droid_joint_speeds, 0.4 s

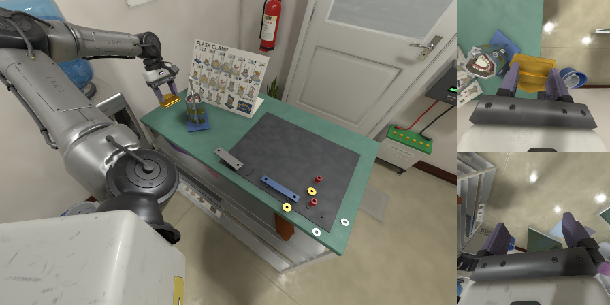R joints 100 62 -89 109 97 -97 47, 479 -336 299, 0 0 -100, 0 -100 0, 94. L joints 62 140 -93 95 -51 73 71, 7 710 241, 18 -24 -95, -79 -61 0, 49. Torso joints 414. Base. Head 83 53. Camera 169 74 675, 7 60 -80, 99 -12 0

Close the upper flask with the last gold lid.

[0.00, 0.00, 0.00, 0.00, 0.00, 0.00, 0.00, 0.00, -0.13, -0.25, -0.14, -0.38, 0.25, -0.51, 1.16, 0.58, 0.000, 0.000, 0.000, 0.000, 0.00, 0.00]
